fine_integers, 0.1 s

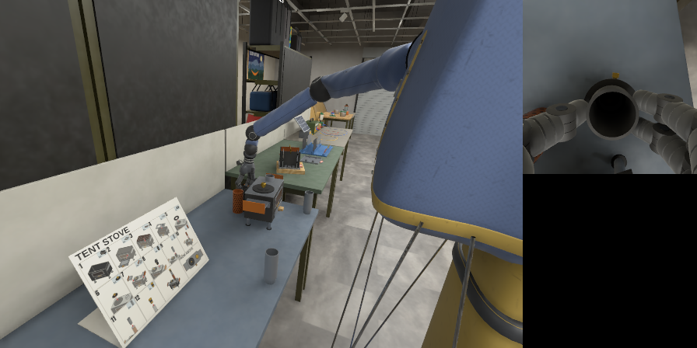R 881 -609 104, 17 -4 -98, -23 -97 0, 40, tips 0 -31 176, 15 31 178, -15 32 178. Base. Camera 182 664 721, 39 -85 -34, -90 -43 5
88123,-60897,10394,30901,-3540,2725,4045,0,-3131,17596,1517,3146,17789,-1517,3184,17771,0,0,0

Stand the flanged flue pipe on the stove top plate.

88067,-60868,11363,30901,-3537,2725,2573,0,-460,16614,1517,973,17174,-1517,1010,17157,-6,0,-3
